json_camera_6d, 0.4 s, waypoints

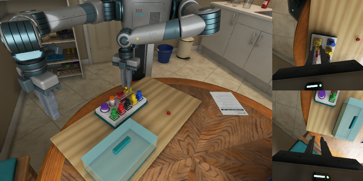R -280 76 545, -3 79 61, 82 37 -43, 25. L -52 -28 867, -3 79 62, 92 26 -29, 18. Camera 1382, 3 -79 -61
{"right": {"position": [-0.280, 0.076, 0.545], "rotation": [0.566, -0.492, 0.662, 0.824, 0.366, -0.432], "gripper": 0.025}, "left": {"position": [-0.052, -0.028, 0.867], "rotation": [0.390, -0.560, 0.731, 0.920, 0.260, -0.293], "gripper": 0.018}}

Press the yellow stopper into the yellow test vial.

{"right": {"position": [-0.279, 0.077, 0.545], "rotation": [0.565, -0.492, 0.662, 0.824, 0.366, -0.432], "gripper": 0.025}, "left": {"position": [-0.053, -0.026, 0.871], "rotation": [0.420, -0.551, 0.721, 0.907, 0.282, -0.313], "gripper": 0.000}}
